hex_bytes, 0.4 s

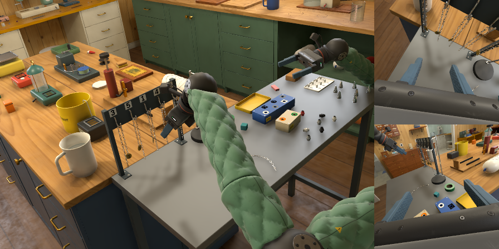R 327 593 1297, -96 19 -23, -24 -2 97, 110. L -122 585 937, -52 78 36, 56 0 83, 60. Camera 799, -6 52 85, 99 12 0

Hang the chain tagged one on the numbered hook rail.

done
